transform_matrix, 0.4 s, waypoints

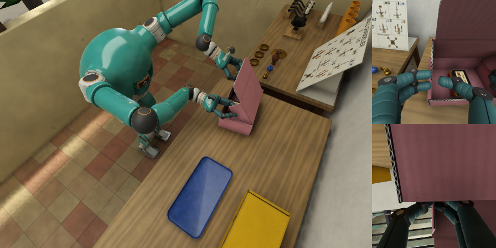R 670 -12 111, 99 0 -10, 0 100 2, 0, tips 0 -8 144, 12 7 146, -12 5 146. L 621 180 149, 85 3 -52, 2 -100 -2, 11, tips 0 16 129, 12 -12 130, -12 -12 131. Base. Camera 747 -516 785, -30 44 -84, 87 48 -6
right matrix: -0.101 -0.003 0.995 0.670 0.018 1.000 0.005 -0.012 -0.995 0.018 -0.101 0.111; gripper: 0.000; thumb: 0.000 -0.008 0.144; index: 0.012 0.007 0.146; middle: -0.012 0.005 0.146
left matrix: 0.521 0.018 0.853 0.621 -0.007 -1.000 0.026 0.180 0.853 -0.019 -0.521 0.149; gripper: 0.011; thumb: 0.000 0.016 0.129; index: 0.012 -0.012 0.130; middle: -0.012 -0.012 0.131
base: 0.000 0.000 0.000

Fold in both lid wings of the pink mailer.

right matrix: -0.103 -0.002 0.995 0.670 0.015 1.000 0.004 -0.011 -0.995 0.015 -0.103 0.110; gripper: 0.001; thumb: 0.000 0.013 0.132; index: 0.012 -0.009 0.137; middle: -0.012 -0.012 0.138
left matrix: 0.505 -0.387 0.772 0.579 -0.349 -0.909 -0.227 0.197 0.789 -0.155 -0.594 0.222; gripper: 0.047; thumb: 0.000 0.033 0.131; index: 0.012 -0.031 0.130; middle: -0.012 -0.031 0.130
